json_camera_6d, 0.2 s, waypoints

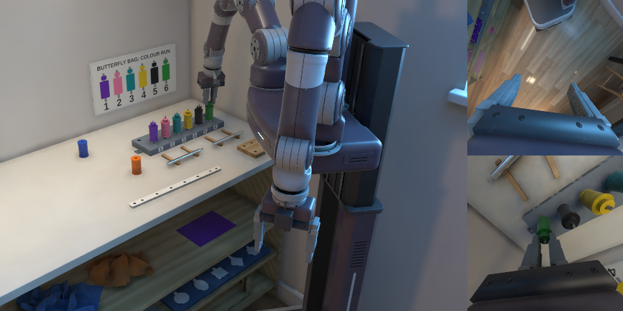R -95 -215 2021, -11 78 62, -91 17 -37, 19. L 101 188 1045, -3 87 49, 95 18 -26, 94. Base. Camera 1704, 4 -88 -48
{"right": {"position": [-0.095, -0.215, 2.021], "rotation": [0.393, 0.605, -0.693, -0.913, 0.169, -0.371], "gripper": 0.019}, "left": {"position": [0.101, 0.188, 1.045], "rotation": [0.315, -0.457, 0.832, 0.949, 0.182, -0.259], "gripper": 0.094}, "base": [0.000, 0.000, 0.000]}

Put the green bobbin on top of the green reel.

{"right": {"position": [-0.096, -0.209, 2.025], "rotation": [0.393, 0.606, -0.692, -0.913, 0.168, -0.371], "gripper": 0.011}, "left": {"position": [0.101, 0.188, 1.045], "rotation": [0.315, -0.458, 0.831, 0.949, 0.182, -0.259], "gripper": 0.094}, "base": [0.000, 0.000, 0.000]}
